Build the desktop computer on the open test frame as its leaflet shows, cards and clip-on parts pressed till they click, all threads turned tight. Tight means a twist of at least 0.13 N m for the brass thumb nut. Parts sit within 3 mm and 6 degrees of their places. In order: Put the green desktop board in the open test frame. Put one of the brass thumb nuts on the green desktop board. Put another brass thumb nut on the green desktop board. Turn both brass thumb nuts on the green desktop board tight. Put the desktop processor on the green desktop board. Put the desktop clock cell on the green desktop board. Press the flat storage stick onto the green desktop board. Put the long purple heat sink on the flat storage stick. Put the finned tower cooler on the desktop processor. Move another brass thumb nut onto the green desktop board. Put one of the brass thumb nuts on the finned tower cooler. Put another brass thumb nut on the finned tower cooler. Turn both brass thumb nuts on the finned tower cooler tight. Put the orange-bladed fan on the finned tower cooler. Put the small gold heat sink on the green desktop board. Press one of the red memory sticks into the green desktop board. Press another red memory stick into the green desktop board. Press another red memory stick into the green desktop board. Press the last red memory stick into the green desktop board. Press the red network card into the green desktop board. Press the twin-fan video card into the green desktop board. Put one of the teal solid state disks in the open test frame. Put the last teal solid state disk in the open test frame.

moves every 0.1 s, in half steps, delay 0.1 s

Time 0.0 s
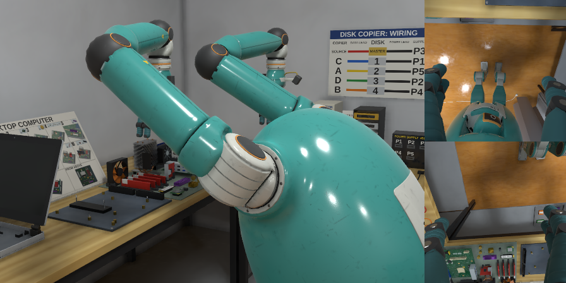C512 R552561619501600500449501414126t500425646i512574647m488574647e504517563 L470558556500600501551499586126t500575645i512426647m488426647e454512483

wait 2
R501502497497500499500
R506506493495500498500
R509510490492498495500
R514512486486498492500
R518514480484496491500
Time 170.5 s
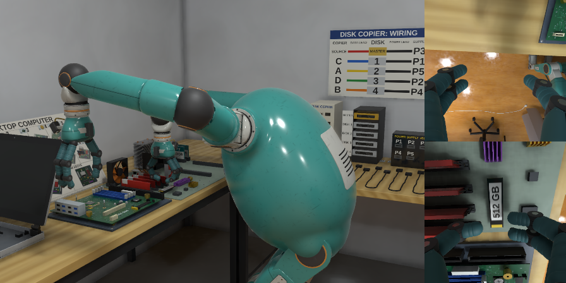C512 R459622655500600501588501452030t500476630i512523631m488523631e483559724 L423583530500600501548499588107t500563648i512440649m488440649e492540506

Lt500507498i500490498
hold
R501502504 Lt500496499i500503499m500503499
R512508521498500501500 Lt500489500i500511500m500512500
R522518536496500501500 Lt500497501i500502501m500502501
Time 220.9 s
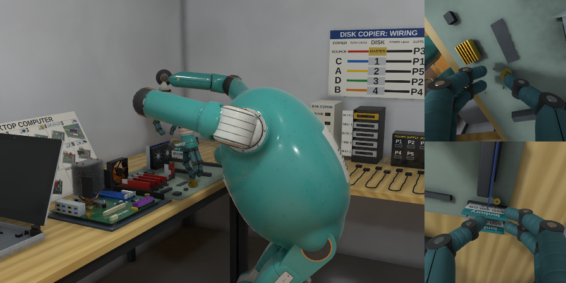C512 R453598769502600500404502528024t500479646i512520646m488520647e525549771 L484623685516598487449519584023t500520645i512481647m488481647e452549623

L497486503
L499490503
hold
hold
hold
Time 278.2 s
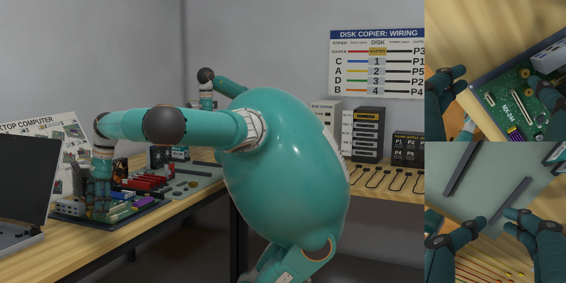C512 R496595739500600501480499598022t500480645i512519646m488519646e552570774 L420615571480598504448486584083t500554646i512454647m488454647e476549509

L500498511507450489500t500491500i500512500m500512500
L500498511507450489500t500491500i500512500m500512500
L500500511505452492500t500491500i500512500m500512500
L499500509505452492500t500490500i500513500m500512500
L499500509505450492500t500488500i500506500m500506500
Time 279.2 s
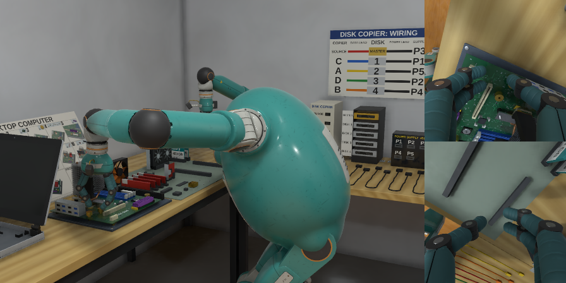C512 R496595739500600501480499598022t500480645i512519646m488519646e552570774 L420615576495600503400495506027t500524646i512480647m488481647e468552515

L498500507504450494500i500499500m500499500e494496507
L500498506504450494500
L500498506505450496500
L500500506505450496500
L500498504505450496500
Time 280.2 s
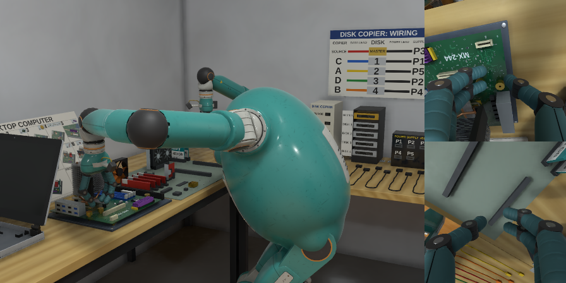C512 R496595739500600501480499598022t500480645i512519646m488519646e552570774 L420614580499600510437507423023t500521646i512480647m488481647e467552515

L499500515509452496500
L500502522509454496500
L501506530509460496500e495500504
L499508537512470498500e492498507
L499508532508482499500
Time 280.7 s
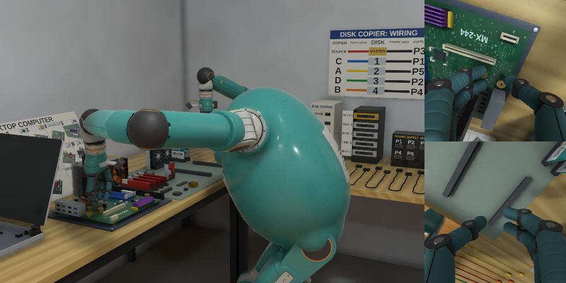C512 R496595739500600501480499598022t500480645i512519646m488519646e552570774 L420615585498598517476516404023t500521646i512480647m488481647e467552515

L500504517
hold
hold
L495510504
L493520509502500499500
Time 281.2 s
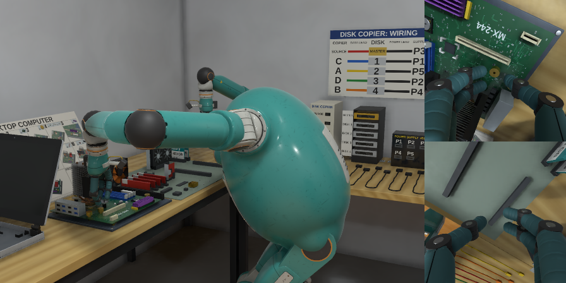C512 R496595739500600501480499598022t500480645i512519646m488519646e552570774 L420616589496598521484520403023t500521646i512480647m488481647e465552516

L493524509
L495522504
L498520501
L500518500
L500514500
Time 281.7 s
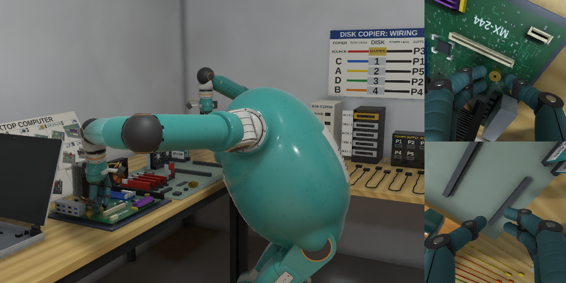C512 R496595739500600501480499598022t500480645i512519646m488519646e552570774 L419622591497598521484521403023t500521646i512480647m488481647e463555518

L500510500
L500506500
L500506500
Lt500501500
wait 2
Lt500496500i500505500m500505500
hold
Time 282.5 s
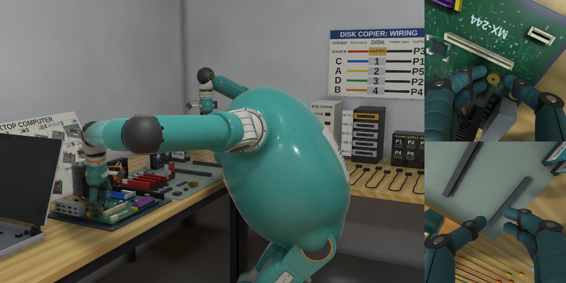C512 R496595739500600501480499598022t500480645i512519646m488519646e552570774 L418623591497598521484520403022t500520645i512480647m488481647e463556518

Lt500496500i500505500m500505500
Lt500496501i500505500m500505500
Li500505500m500505500
Lt500501501i500501500m500505500
Lt500499500i500502499m500501500
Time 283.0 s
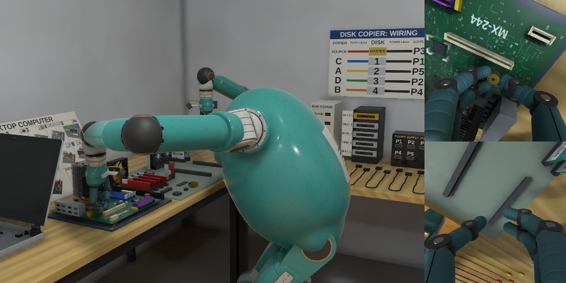C512 R496595739500600501480499598022t500480645i512519646m488519646e552570774 L418623591497598521484521403010t500514646i512486647m488488647e463556518

Lt500494497i500506497m500503498
Lt500489496i500509497m500507497
Lt500486494i500511496m500509496
hold
Lt500488495
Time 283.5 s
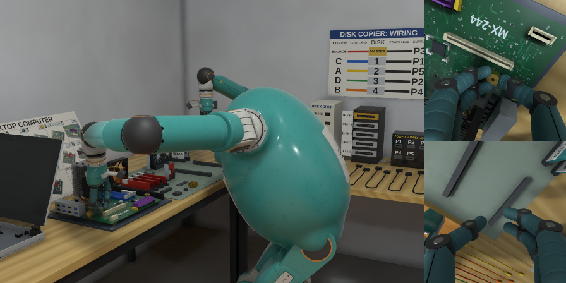C512 R496595739500600501480499598022t500480645i512519646m488519646e552570774 L418624591497598521484521403007t500512645i512487647m488489646e463556518

hold
Li500512496
hold
L500492500
L500476500
L500456504
L500444511500502500500
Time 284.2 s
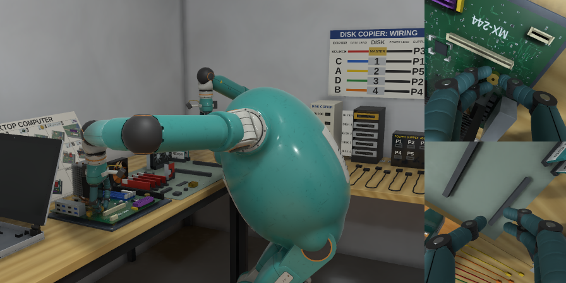C512 R496595739500600501480499598022t500480645i512519646m488519646e552570774 L419621591497598521484521403007t500512645i512487647m488490646e463555518

L499446530501506502500
L497460559501510502500
L498488563500508500500
L499524537
L500536511500502500500
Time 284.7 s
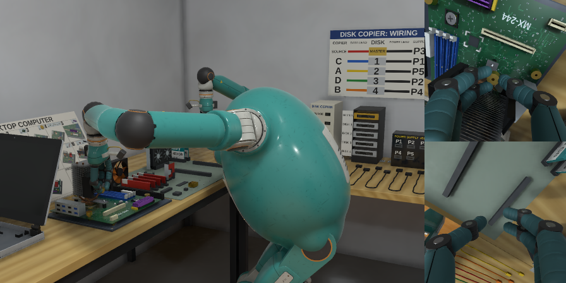C512 R496595739500600501480499598022t500480645i512519646m488519646e552570774 L418611601497598522479521405007t500512645i512487647m488490646e458554524

L500522500
hold
hold
hold
hold
L500500500497500497500
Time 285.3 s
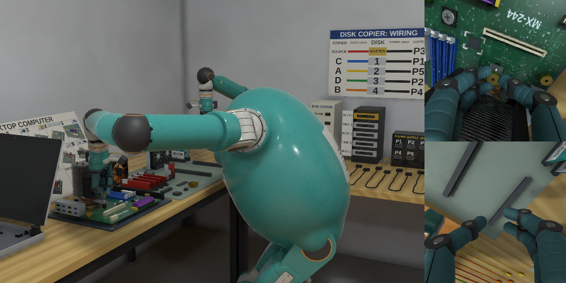C512 R496595739500600501480499598022t500480645i512519646m488519646e552570774 L418616602497598522478521405007t500512645i512487647m488490646e457556525

L501500502494500496500
L500500504492500497500
L499502503492500497500
L500504500
L500506500
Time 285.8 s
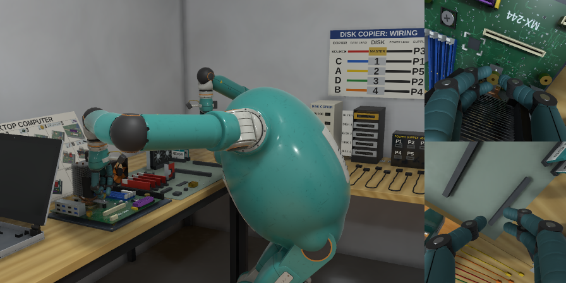C512 R496595739500600501480499598022t500480645i512519646m488519646e552570774 L418616603500599517478516404007t500512645i512487647m488490646e454556527

L500506500
L500506500
L500506500
L500508500
L500508500
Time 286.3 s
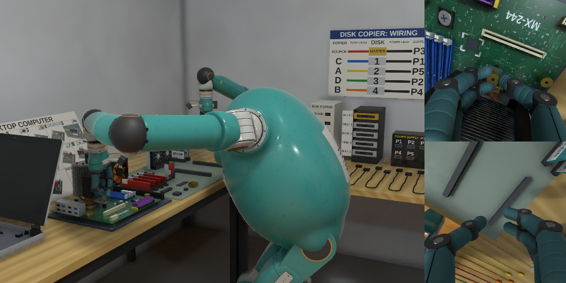C512 R496595739500600501480499598022t500480645i512519646m488519646e552570774 L418617603500599516478516404007t500512645i512487647m488490646e454557528

L500510500
L500508500
hold
L500500500
hold
hold
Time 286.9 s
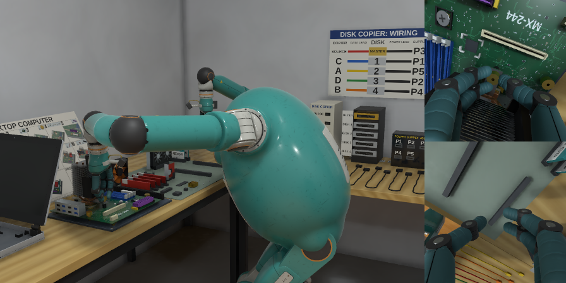C512 R496595739500600501480499598022t500480645i512519646m488519646e552570774 L418618603500599516478516404006t500512645i512487647m488490646e454557528

Lt500489495i500512495m500507498
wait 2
L499502498503500503500t500494497i500507497m500504498
L499502498507500506500t500499500i500501500m500500499
L499502498507500508500t500501500i500499500m500499500
L499502498509500507500t500503500i500498500m500498500
L499502498510500509500t500504500i500497500m500497500
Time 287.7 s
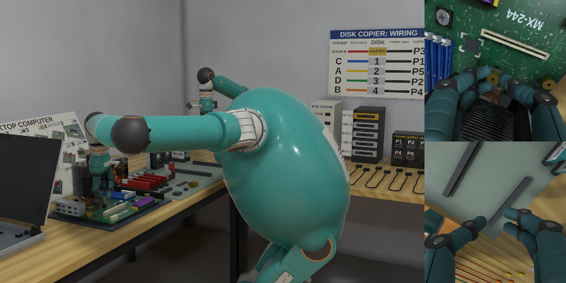C512 R496595739500600501480499598022t500480645i512519646m488519646e552570774 L418618603497598520478519404009t500513645i512486647m488488646e456557525

L501500497507500508500t500505500i500495500m500494500
L502496499504500505500i500496499
Li500498499
L500492500i500500499
L500486500i500501500
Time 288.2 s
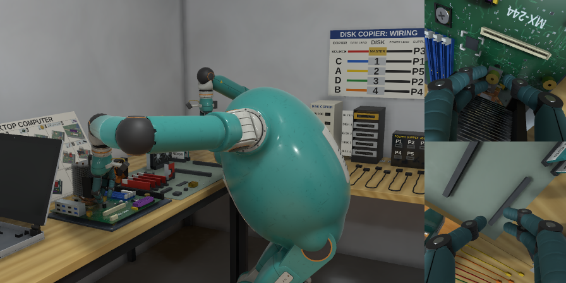C512 R496595739500600501480499598022t500480645i512519646m488519646e552570774 L418618602492596525477523405020t500519645i512481647m488482646e459557522

L502478499
L504474499
L506472493
L509472490
L508480493
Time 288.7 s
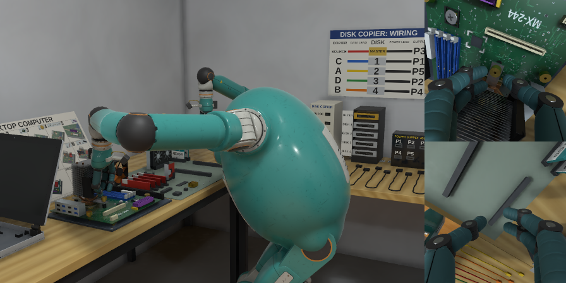C512 R496595739500600501480499598022t500480645i512519646m488519646e552570774 L419612601492596525477523405020t500519645i512481647m488482646e460554521

hold
hold
hold
hold
R499500498
R497502497498498501500
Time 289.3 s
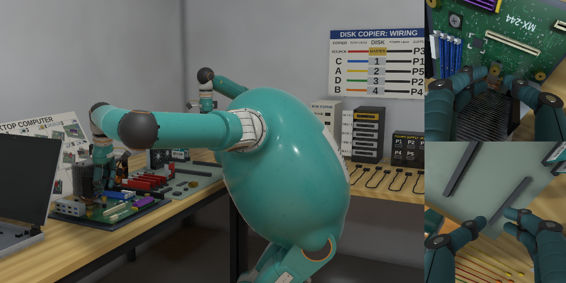C512 R496595739500600501480499598022t500480645i512519646m488519646e552570774 L420610601492596525477523405020t500519645i512482647m488482646e461553520

R493502494e492506501
R492502490496498501500e485508499
R489502487494496502500e485506499
R487504483494494502500e483508500
R484502480494494502500e479508501
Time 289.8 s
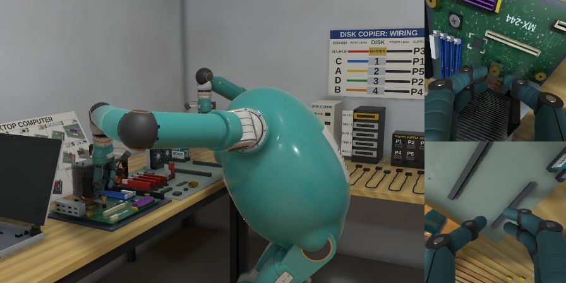C512 R494595736499600498478502597022t500480645i512519646m488519646e550571774 L420610601492596525477523405020t500519645i512482647m488482646e461553521

R483502478492494501500e475512501
R482502475492492501500e470512501
R479502472493490503500e468510499
R477500468493490503500e463508499
R477500466492488501500e459508498
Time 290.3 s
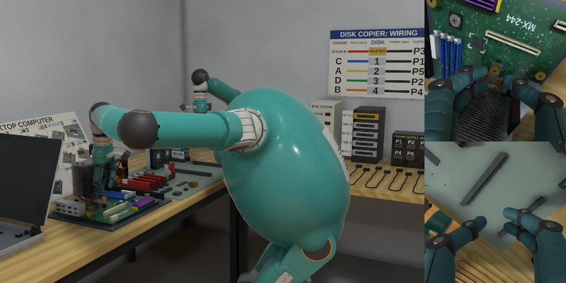C512 R489596729498600491470508595022t500480645i512519646m488519646e543573774 L420610601492596525477523405020t500519645i512482647m488482646e461553520

R476498464492488501500e460512500
R475496462491488504500e458508497
R476496460493486503500e456502495
R477492457494484502500e451500495
R477490455494484502500e448494492
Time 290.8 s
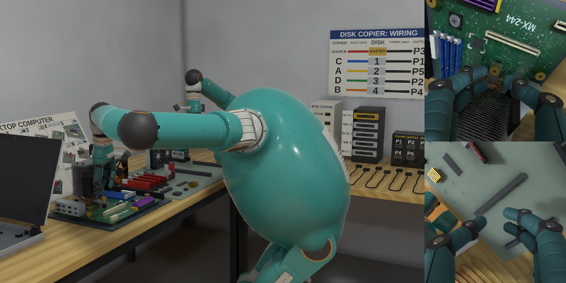C512 R483595719498599485459513590022t500480645i512519646m488519646e531574774 L420610601492596525477523405020t500519645i512482647m488482646e461553520

R479490455494486500500e450490491
R481488456496486500500
R484486457498484501500e448482487
R484484457499484503500e449476485
R486484458501484502500e455472487
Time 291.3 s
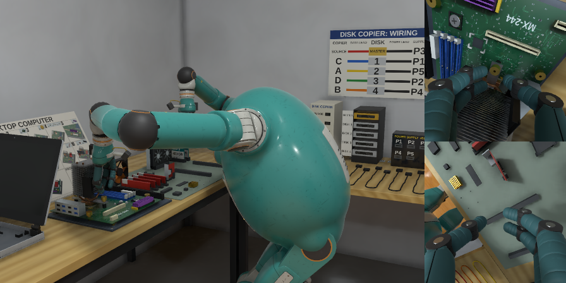C512 R478592707500598482446516583022t500480645i512519646m488519646e517571771 L420610601492596525477523405020t500519645i512482647m488482646e461553521

R489484459502486499500e456466486
R492484462502488499500e460466485
R493484464503488501500e464464484
R494484468505488502500e466462483
R495484470507488502500e468458482
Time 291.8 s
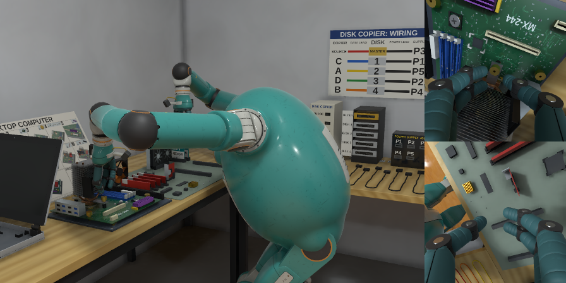C512 R475587696502599484436513576022t500480645i512519646m488519646e505562767 L420610601492596525477523405020t500519645i512482647m488482646e461553521

R498484473506490500500e475456484
R500484477506492500500e479456484
R499486479507494502500e481460484 Le499500498
R499488481507494502500e483464483
R501488485507496502500e488464485
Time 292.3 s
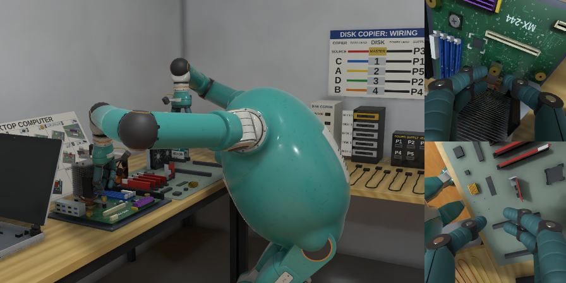C512 R474583690502600492430507571022t500480645i512519646m488519646e497549761 L420610601492596525477523405020t500519645i512482647m488482646e461553521

R500490487507496502500e493462488
R500490489507496502500e493466488
R501490491504498500500e496472489
R502492493504500500500e499474492
R500494496504500500500e499478492
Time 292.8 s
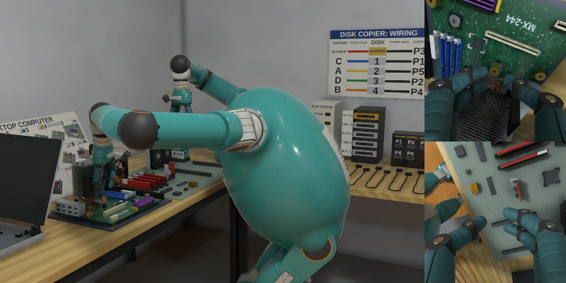C512 R475581687501600497428503569022t500480645i512519646m488519646e495542758 L420610601492596525477523405020t500519645i512482647m488482646e461553521

R500494496504498500500e497482493
Re500486494
R499496498501500502500
hold
hold
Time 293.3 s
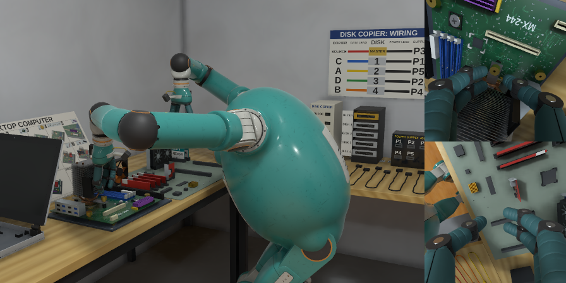C512 R475579686501600500428500569022t500480645i512519646m488519646e495537756 L420610601492596525477523405020t500519645i512482647m488482646e461553520

hold
R494508483500494504500i500499500 L500464500t500501500i500499500m500499500
R487514464500486511500t500504499i500497499m500497499 L500426500500502500500
R480520448501480515500t500501500i500499500m500499500 L497404503495514504500
R477522438501478519500t500504499i500497499m500497499 L494406507488530509500
R475524434500476522500t500499501i500501501m500501501 L487428511481546512500
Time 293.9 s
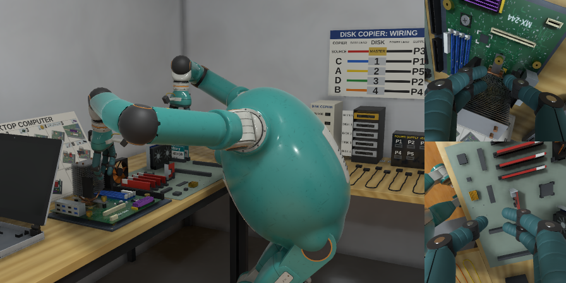C512 R472582680494600500422495562019t500482645i512517646m488517646e489538752 L420597601492597524472521406022t500520645i512481647m488481646e460549522

R473524435501474521500e451502448 L484454515475560512500e465476548
R473526435503474520500e451500444 L483472517470566511500e464484552
R475524434503476520500 L485480516472566511500e468488551
R475526433503476520500 L485486516471566507500
R475526433504476522500 L484488515470566505500
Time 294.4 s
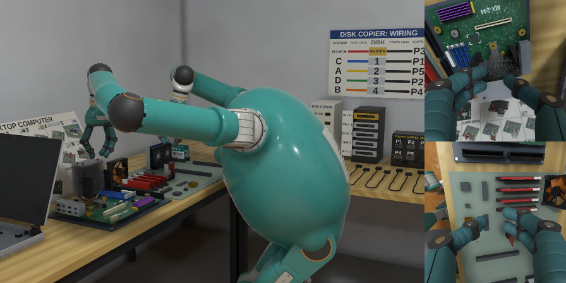C512 R464589662476597499412478543020t500481646i512518647m488518647e475539737 L416584604490599507426498432022t500520645i512481647m488481646e452544534

R473524433504476522500 L483492517471566502500e477484552
R473524433506476521500 L483494517472566500500e488462547
R475526433508478521500 L485496516471568496500e492456548
R475526434508478522500 L485496516470568494500e494456552
R475524434508478522500 L485498516469566490500e496458553
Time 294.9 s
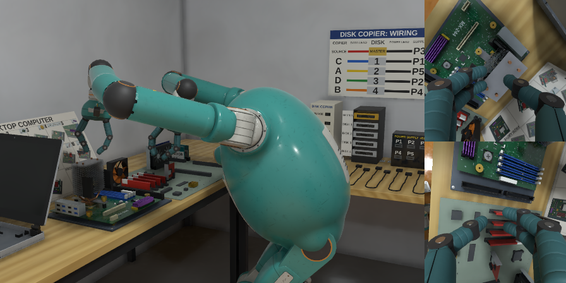C512 R457596644458591497411459521020t500481646i512518647m488518647e464541718 L411582608487598487401486491022t500520645i512481647m488481646e447538547

R475524433508478522500 L483498517468566489500e497462555
R473528433510478522500 L485502516469564486500e498466556
R473526435512478521500 L485502516470564483500e500468556
R472526436512480521500 L485502516469562480500e502470561
R468526437513480523500 L485502516468562478500e502476561
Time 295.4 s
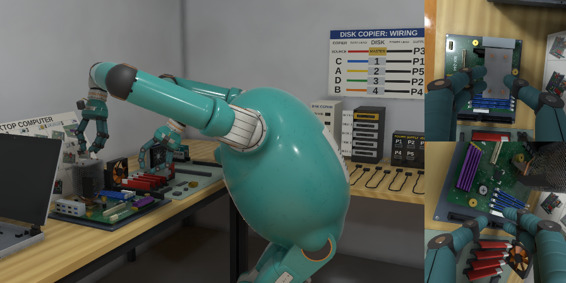C512 R449602626441581496419441498020t500481646i512518647m488518647e460543698 L407582612485593468414504551022t500520645i512481647m488481646e446528562

R461528442515480522500 L483504517467562476500e504480562
R456528446515480522500 L482504515469560473500e504486561
R452530452515480522500 L485508516467558470500e504492562
R447528456517482523500 L485508516467558470500e502498563
R445530461517484522500 L485514516466556466500e507500564
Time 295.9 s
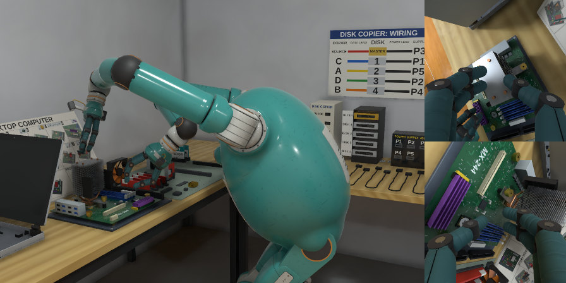C512 R438610610427568494435428476020t500481646i512518647m488518647e460546681 L402583615483585450458540581022t500520645i512481647m488481646e447523579

R447526467514486520500 L484514515467554463500e502510563
R454522475513488517500 L485518516466552461500e503516565
R465518481511492511500 L484530515467550459500e502524563
R481508490505496507500 L485544516467548459500
R495502498 L486564514470542460500
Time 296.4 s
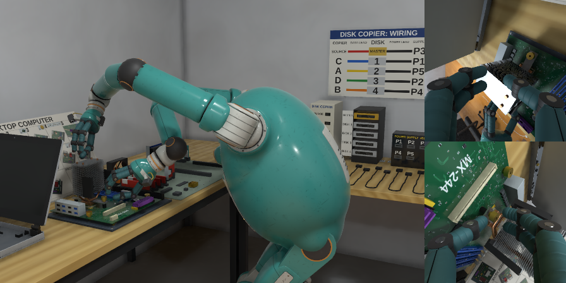C512 R425616602417556494451423459020t500481646i512518647m488518647e461549671 L398587619482573434517569571022t500520645i512481647m488481646e447526597

R501500502500498500500 L490590508480528475500
L495606504492512490500
R500500500 L500600500
L500580500
L500544500
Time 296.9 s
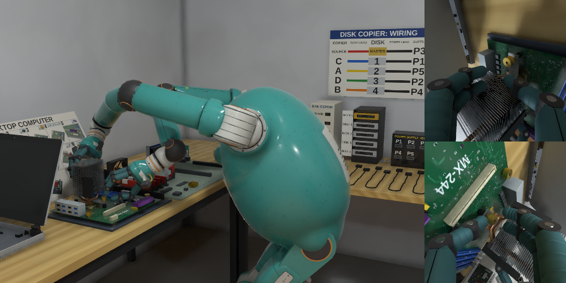C512 R424616602417555493453423458020t500481646i512518647m488518647e461549671 L396610621481565427544572553022t500520645i512481647m488481646e444543606

hold
R500500500
hold
R497500503 L496500501
R481498524500502500500 L469498503
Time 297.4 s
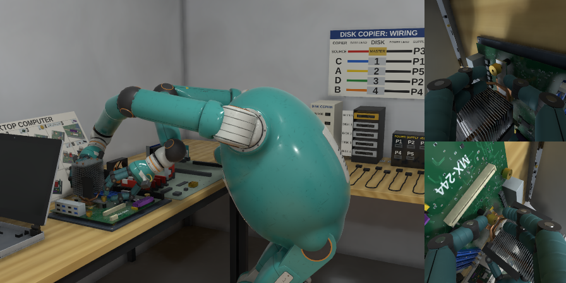C512 R424616602417555493453423458020t500481646i512518647m488518647e461549671 L396616621480566427544572553022t500520645i512481647m488481646e444547606

R469498542498502501500 L448498503499500498500
R468500523 L463500493
R478500493 L492502479
R497498475 L513498478
R509498473 L523498487
